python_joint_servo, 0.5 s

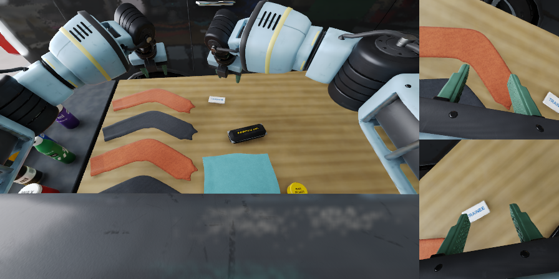R joints 115 8 -96 66 -114 83 85, 669 -74 164, 43 -21 -88, -43 -90 0, 61. L joints 102 26 -73 72 -126 84 57, 694 209 165, 44 11 -89, 25 -97 0, 59. Torso joints 441. Base. Head 0 58. Camera 163 0 519, 53 0 -85, 0 -100 0
right.servo_j([2.008, 0.145, -1.681, 1.145, -1.994, 1.442, 1.490])
right.gripper.move(0.061)
left.servo_j([1.784, 0.455, -1.267, 1.250, -2.192, 1.473, 0.994])
left.gripper.move(0.059)
torso.move(0.441)
base.move(0.000, 0.000, 0.000)
head.move(0.002, 1.010)

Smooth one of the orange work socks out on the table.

right.servo_j([2.007, 0.143, -1.681, 1.142, -1.994, 1.442, 1.488])
left.servo_j([1.784, 0.454, -1.267, 1.247, -2.191, 1.472, 0.993])
base.move(-0.001, 0.011, 0.006)
